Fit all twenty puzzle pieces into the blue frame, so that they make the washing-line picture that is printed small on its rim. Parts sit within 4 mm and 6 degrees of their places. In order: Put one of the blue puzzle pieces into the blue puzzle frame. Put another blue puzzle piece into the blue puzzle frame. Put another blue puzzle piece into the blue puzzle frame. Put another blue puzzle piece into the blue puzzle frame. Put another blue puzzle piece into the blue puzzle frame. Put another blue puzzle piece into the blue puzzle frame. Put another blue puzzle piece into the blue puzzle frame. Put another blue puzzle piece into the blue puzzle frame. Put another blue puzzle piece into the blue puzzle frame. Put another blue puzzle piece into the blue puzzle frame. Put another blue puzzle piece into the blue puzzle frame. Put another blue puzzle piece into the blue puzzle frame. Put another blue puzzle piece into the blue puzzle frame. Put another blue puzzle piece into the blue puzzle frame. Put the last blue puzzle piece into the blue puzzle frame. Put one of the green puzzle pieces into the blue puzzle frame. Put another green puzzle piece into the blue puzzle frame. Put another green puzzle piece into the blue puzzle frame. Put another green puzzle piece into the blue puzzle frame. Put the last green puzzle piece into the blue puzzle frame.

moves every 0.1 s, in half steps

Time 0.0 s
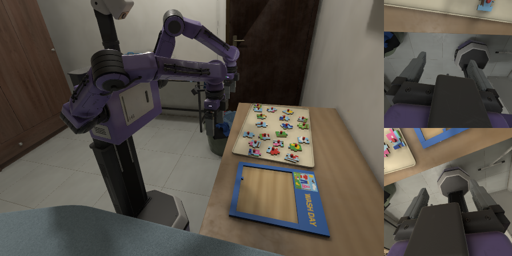C530 R512605429500600500455500411094e440532391 L542613534500600500456500410094e475514511

hold
R500494500 L500494500
R500480500e500482500 L500480500e500482500
R500462500e500464500 L500462500e498464500
R500446500e498450500 L500446500e498450500
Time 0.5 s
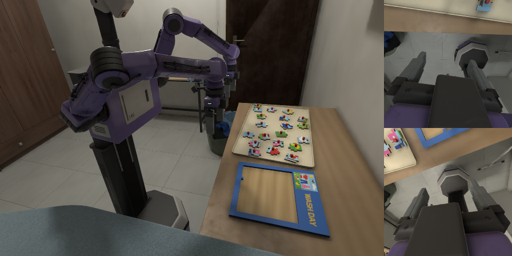C530 R513601429500600500455500411094e440529391 L543609534500600500456500410094e474511511

R498444500e498448500 L498444500e496448500
R498444500e498448500 L498444500e496450500
R500454500e500452500 L500454500e500452500
R500468500e504460498 L500468500e506460500
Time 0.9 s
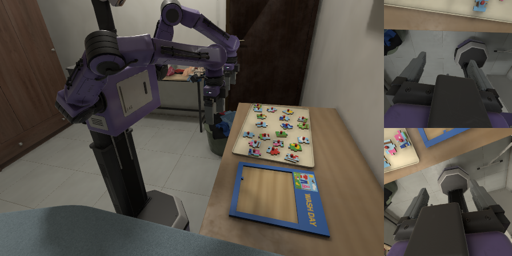C530 R512591429500600500455500411094e439520391 L542599534500600500456500410094e474502511

Re504478498
L500498500
hold
hold
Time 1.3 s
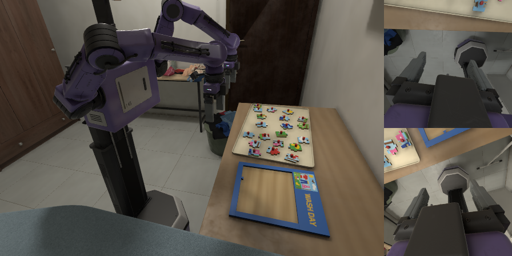C530 R512590429500600500455500411094e440517391 L543598534500600500456500410094e475499511

hold
B501500501
R500500500 B505500508
B513500520
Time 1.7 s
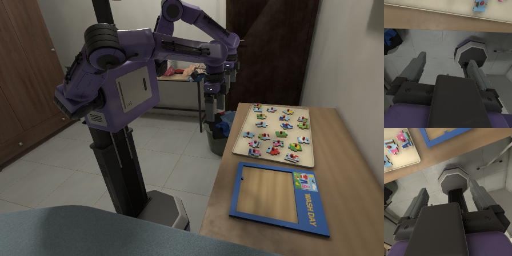C530 R514589430500600500456500410094e441517390 L542597535500600500457500410094e475499511

R504502500 B523501536
L506504502 B532501550
R508504502 L506504502 B539502561
B544503569
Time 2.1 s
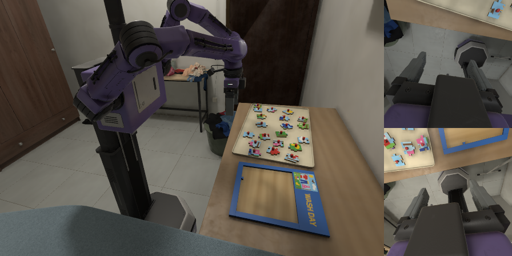C530 R533590442500600500470500405094e463517392 L546598551500600500471500404094e482499516

R502500504 L500500504 B548503575
L498500504 B549503576
B549503575
B546503572
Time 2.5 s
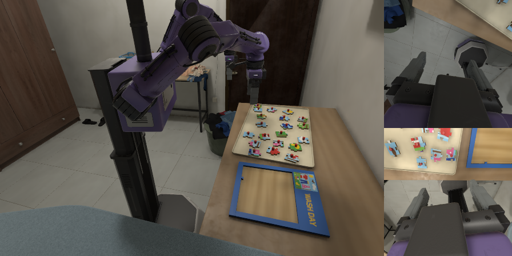C530 R558590465500600500492500400094e500517401 L546598573500600500492500400094e491499526

B541503563
B534502552
R494496498 B525501538
L496496496 B516501524
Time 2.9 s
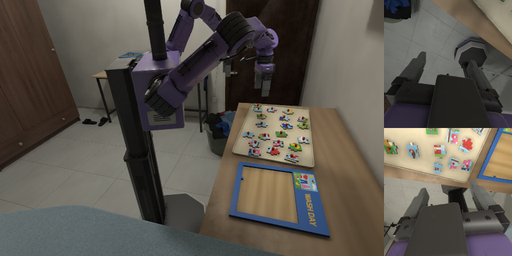C530 R571590482499600500506500400094e525517412 L544598588500600500506500400094e496499533

hold
R496498494 L498496494 B501501496
B499501485
B500501476
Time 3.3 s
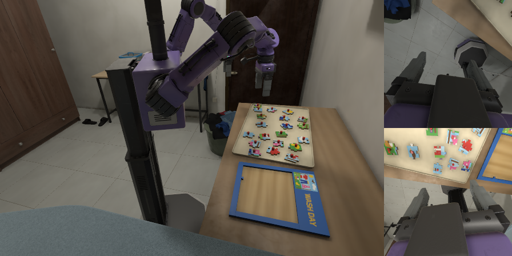C530 R571589479500600500504500400094e526517411 L546597586500600500504500400094e498499533

L504500498 B500501467
B500501457
R500500498 B500501448
R498498496 B500501441
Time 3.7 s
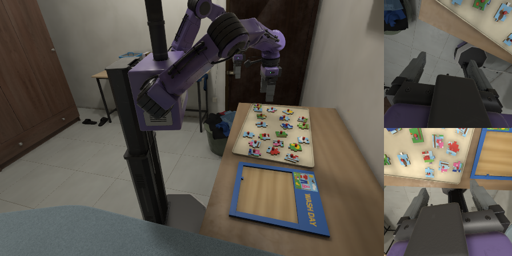C530 R571590464500600500491500400094e519517403 L561598573500600500492500400094e505499527

L498498496 B500501435
B500501429
L502500498 B500501423
B500501419
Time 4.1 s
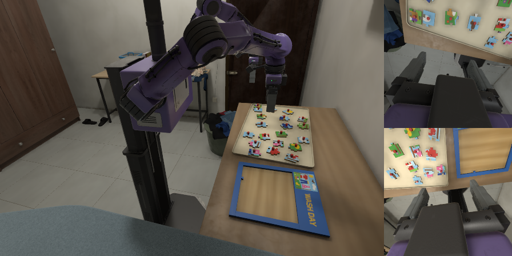C530 R567590438500600500471500404094e504517390 L579598547500600500471500404094e515499515

R498500498 B500501417
L498498498 B501501415
B501501414
B501501414
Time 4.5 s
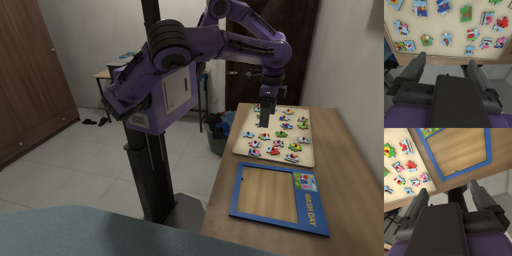C530 R555590410500600500448500414094e482517379 L594598513500600500449500414094e523499498

B500501416
B500501419
B501501423
B501501428
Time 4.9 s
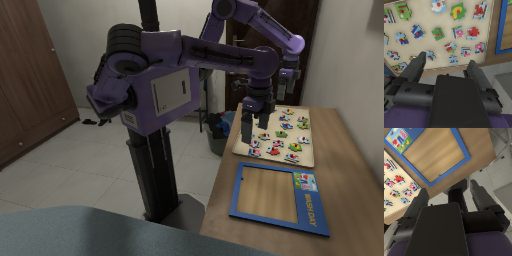C530 R538590388500600500430500428094e460517374 L599597479500600500431500428094e527499480

B501501434
B501501440
L500500502 B501501448
R502500502 L500500504 B501501456
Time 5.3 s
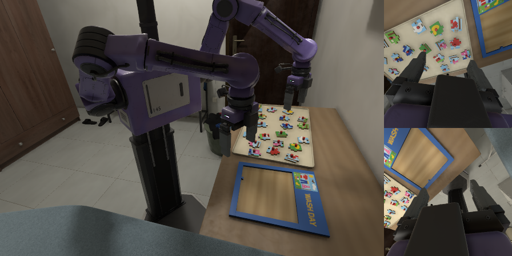C530 R523590374500600500419500441094e442517373 L598598453500600500420500441094e527499466

B500501466
B500501475
B501501485
R502498504 L502500504
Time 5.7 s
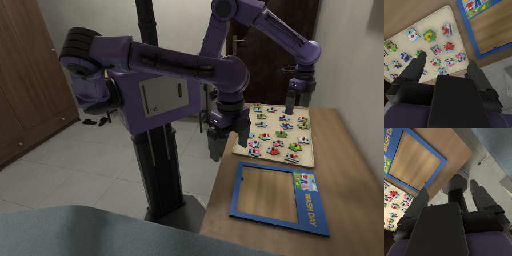C530 R517590370500600500416500446094e435517374 L597597445500600500416500446094e527499460

hold
hold
R500500500
hold
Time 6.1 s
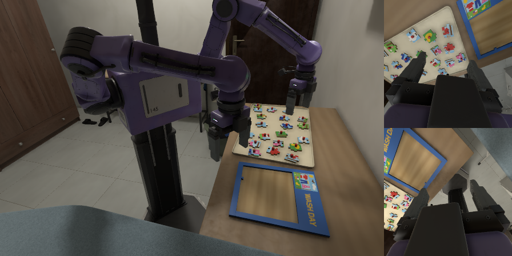C530 R517590370500600500416500446094e435517374 L597598445500600500416500446094e527499460

hold
hold
hold
R492500500 L506504514500498500460 B500500500
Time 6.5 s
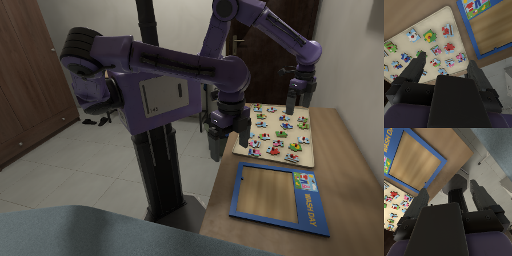C530 R517590370500600500416500446094e435517374 L597598445500600500416500446093e527499460

R482500497 L511508530500494500460
R464498495 L520514557500484500460
R450498493 L530520579500476500476
R436496490 L541530607500464500500
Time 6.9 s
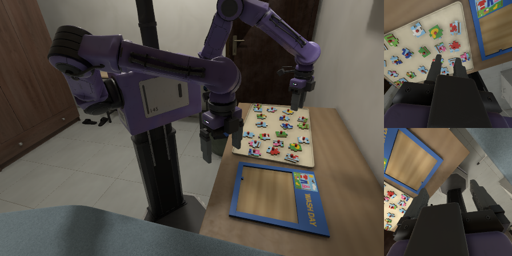C530 R511590368500600500416500446094e430516372 L601601455500600500422500437030e531499462

R430498488 L548536625500456500500
R426498488 L554540640500452500500e569518528
R426498490 L556542642502450498500
R424498488 L556544642502450498500
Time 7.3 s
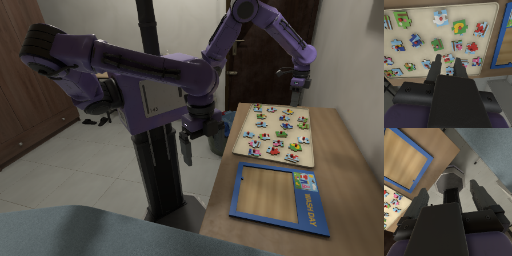C530 R497589366501600500416501446094e417514370 L611608480500600500444499417030e543502468

R424500488 L556544642502448498500
R424498488e430494504 L556544642500448500500
R424498490e432494506 L556546642500448498500
R426498490e430498508 L556550642502450498500
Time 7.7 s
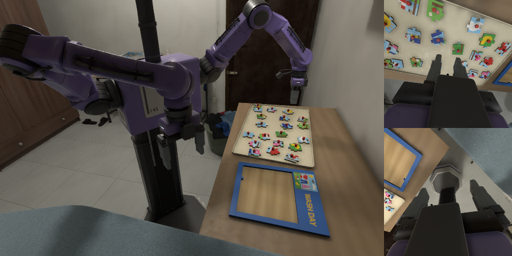C530 R484589364501600500416501446094e404513370 L620616506500600499474499403030e558509478

R426498488 L554552642502450498500
R424498486 L554554640502450498500
R424498486 L554556638502448498500
R424498488 L554562636502448498500
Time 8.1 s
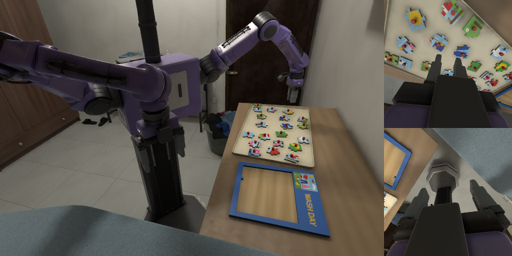C530 R470589361501600500416501446094e390515371 L629626532499600500506500400030e570522492

R424498488 L552566632500448498500
R424498488e426532508 L547570617500450498500
R424498488e424548502 L541568597500454498500
R428500486e428558498 L530562571502462498500
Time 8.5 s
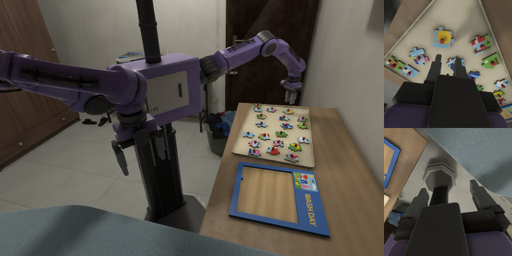C530 R457588359501600500416501446094e376521372 L637639552499600499535500406030e577542508

R436500486e436558500 L521554547502470498500
R450500491e454546503 L511540526502480496500
R466500493e470534501 L508528512502488496500
L506514504
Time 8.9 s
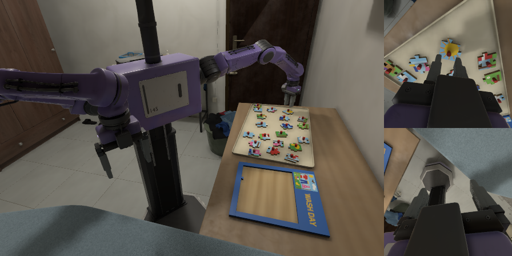C530 R448589358501600500416501446094e366530372 L639646557500600500546500411030e578552514

R494500498
L502502498500500500500
L500500498
hold
L500502500
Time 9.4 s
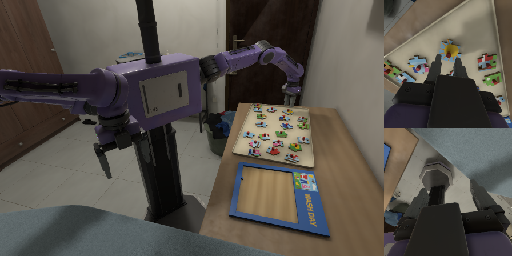C530 R448589357500600500416500446094e366531372 L639647557500600500547500412030e578553514

L502524498
L504546496
L502550498
L502538500
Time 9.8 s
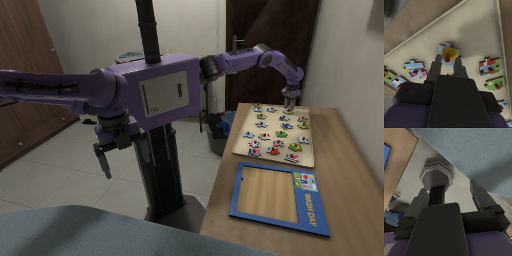C530 R448589357500600500416500446094e366531372 L639653557500600500547500412030e577558517

hold
L500506500
hold
L500500500500500500470
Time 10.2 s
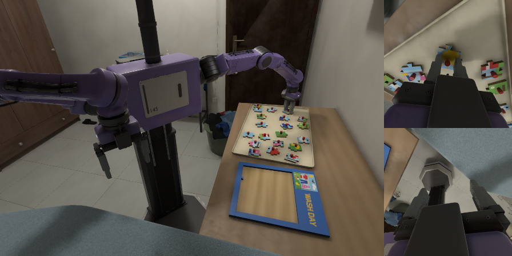C530 R448589357500600500416500446094e366531372 L639655557500600500547500411030e577560518

hold
hold
hold
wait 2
L498486498500502500500
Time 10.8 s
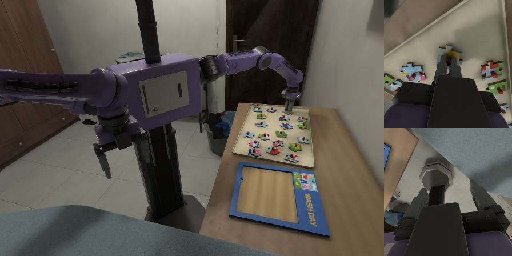C530 R448589357500600500416500446094e366531372 L640655557500600500546500411011e577560518

L496472492500508500500
L491452474500518500500
L481442453500528500500
R498500498 L466444421500540500500
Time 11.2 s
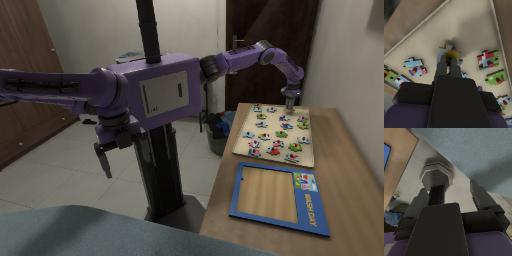C530 R448589358500600500416500446094e366531372 L638648553501600500538500407011e578551512

L453458391500550502500
L444476370500558502500
L442490362500560502500e478420419
L442498362498560502500e476434427
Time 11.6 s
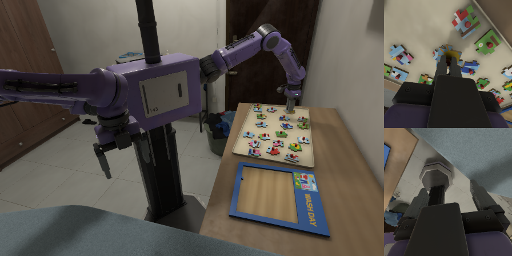C530 R448589357500600500416500446094e366531372 L630643532501600501505501400011e576533497

L442502362498560502500
L442502362500560502500
L442500360500560502500
L444500360500560502500
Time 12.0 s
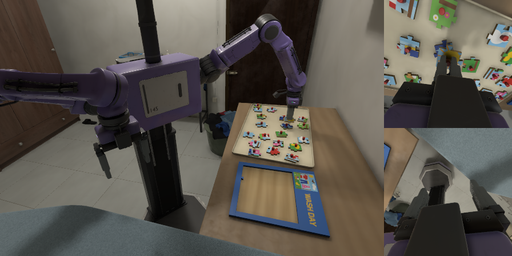C530 R448589357500600500416500446094e366531372 L620643507501600500468501405011e571523485

L444500360500560502500
L444500362500560500500
L444500364498560500500
L444500364498560502500
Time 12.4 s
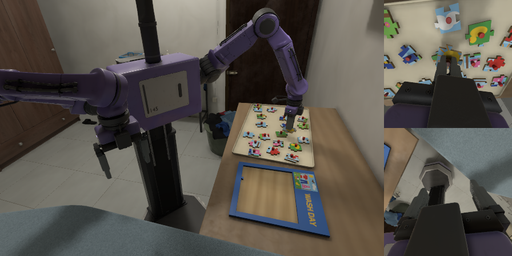C530 R448589357500600500416500446094e366531372 L610643481501600501435501424011e565517475

L444500364498560502500
L444500364500558502500
L444500364500558500500
L442500364500558500500e458500433
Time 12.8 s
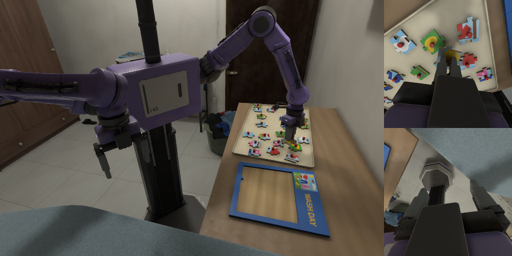C530 R448589357500600500416500446094e366531372 L600643456500600501412500453011e559515463

L442498364498560500500e458504437
L444500364498560502500
L446502366498560502500
L452512379500556500500
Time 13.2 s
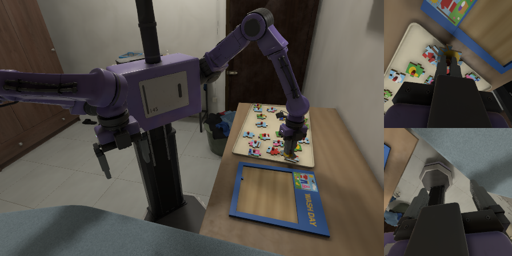C530 R448589357500600500416500446094e366531372 L590643431500600500401500489011e551517451

L457522395498552500500
L468534423498544500500
L479538449498536500500
L491534474500522500500
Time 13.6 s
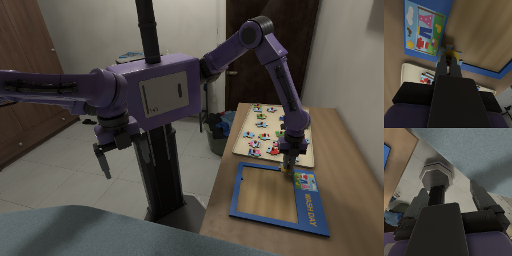C530 R448589357500600500416500446094e365531372 L584648415500600500402500519011e550522444

L496526490500512500500
hold
hold
L500500500
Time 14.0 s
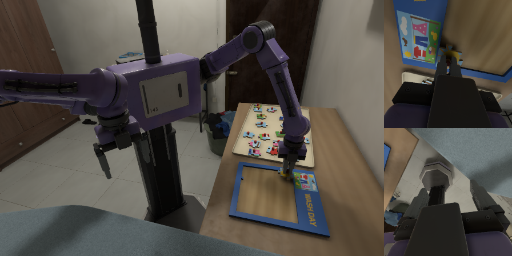C530 R448589357500600500416500446094e365531372 L583652414500600500403500524011e551525442

hold
hold
L500502500500502500500
L500504500
L498508500
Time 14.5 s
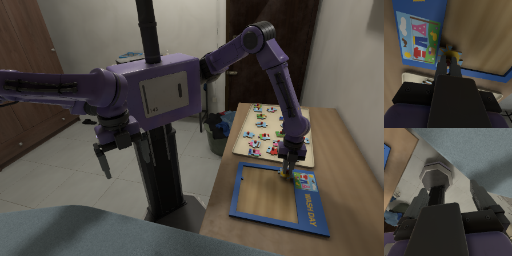C530 R448589357500600500416500446094e365531372 L583652414500600500403500525011e551525442

L500510500
L500514500
L500516500
L500512500
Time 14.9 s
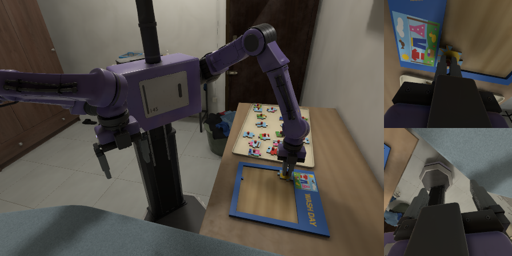C530 R448589357500600500416500446094e365531372 L583655414500600500403500525011e551527442

hold
hold
L500502500500500500519
hold
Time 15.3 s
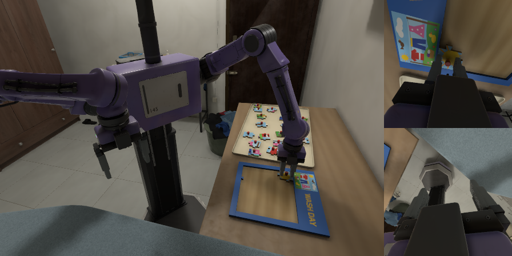C530 R448589357500600500416500446094e365531372 L583655414500600500403500525030e552528441

hold
hold
L500496502
L500484504500496500500
L500468510500488500500
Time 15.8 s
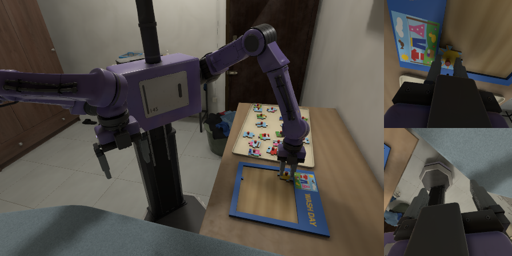C530 R448589357500600500416500446094e365531372 L583655414500600500403500525030e551527442

L501452528500474500500
L502442554500460500500
L505448592500442500500
L506462626500428500500
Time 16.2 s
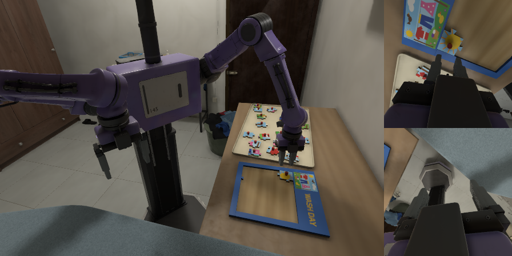C530 R448589357500600500416500446094e366531372 L584645422501600500400501502030e549518447

L508482648500418502500
L509494656500416502500e518470561
L509500656500416502500e524478563
L507500656502414500500e526482567
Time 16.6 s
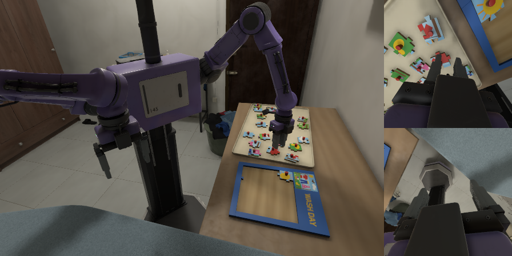C530 R448589357500600500416500446094e366531372 L585643450500600499412499452030e551511459

L507500656502414500500e530486575
L507500656502414500500
L509502656502416500500
L509502656502416500500
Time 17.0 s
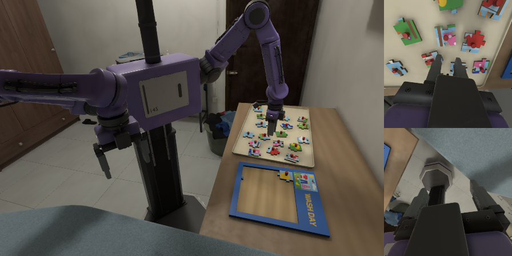C530 R448589357500600500416500446094e365531372 L586643478500600499450499414030e557509475

L509502658502416500500
L507502656502416500500
L508506642502418500500
L508514624502422500500
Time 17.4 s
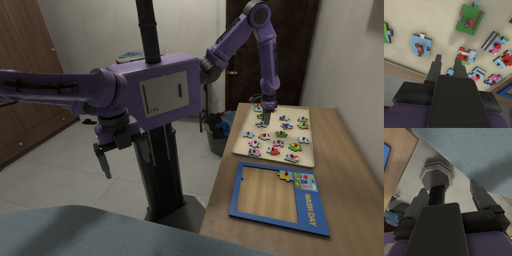C530 R448589357500600500416500446094e365531372 L587643506500600499500499400030e560510489

L507522596502434500500
L506528570502448500500
L505528542502468500500
L501522522502482500500
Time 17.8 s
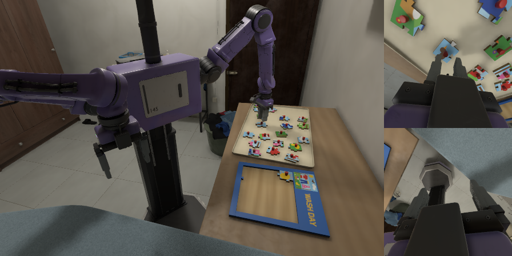C530 R448589357500600500416500446094e365531372 L587648520500600499535499406030e565516497

L500514508
hold
hold
hold
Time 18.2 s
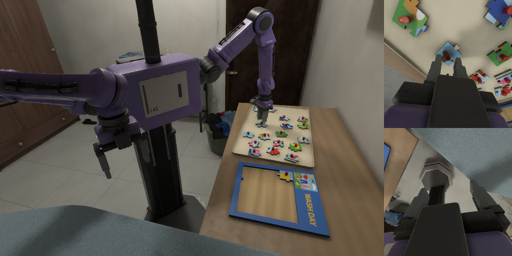C530 R448589357500600500416500446094e365531372 L587650521500600500538500408030e566517498

L502510498
L502522498
L502530500
L500528500
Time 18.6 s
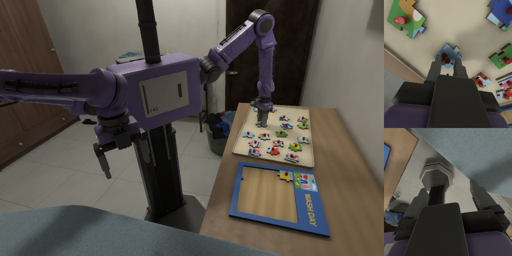C530 R448589357500600500416500446094e365531372 L588654521500600500538500407030e568519499

L502518500
L500508500
hold
L498500500500498498470
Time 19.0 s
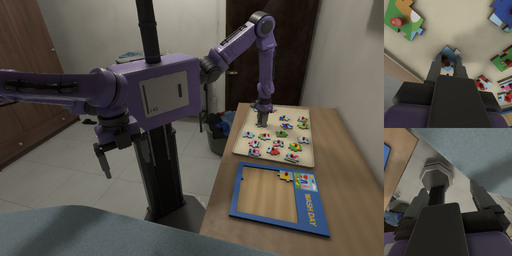C530 R448589357500600500416500446094e365531372 L588655521500600500538500407029e569521501

hold
L500500500
hold
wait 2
L500486498500504500500
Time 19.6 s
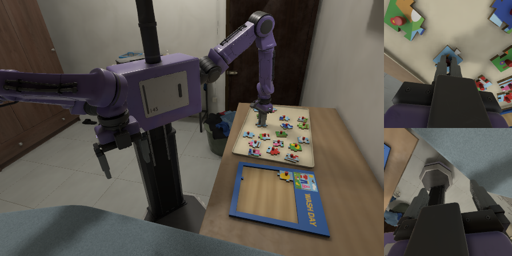C530 R448589357500600500416500446094e366531372 L588655521500600500539500408011e568521501

L500470492500508500500
L497450472500516500500
L494442446500524500500e468454437
L489448408500536500500e462454421
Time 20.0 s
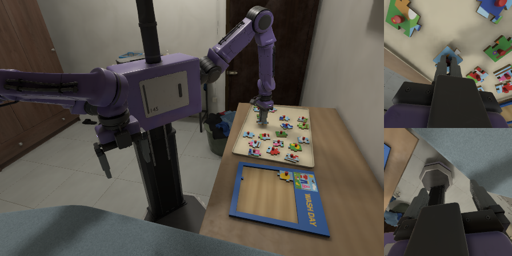C530 R448588358500600500416500446094e366531372 L587648516501600500530500405011e564515495

L486462378500544502500e463464413
L484480355500550502500e466476415
L484492349500552502500e470486415
L484500347498552500500e470494415
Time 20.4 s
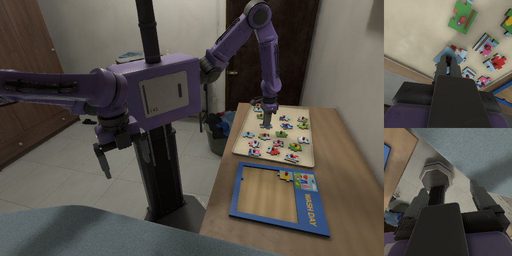C530 R448589357500600500416500446094e366531372 L585643492500600501501501400011e558509479

L484500347498552500500e467500413
L484500347498552500500
L484498347498552500500
L484500347498552500500
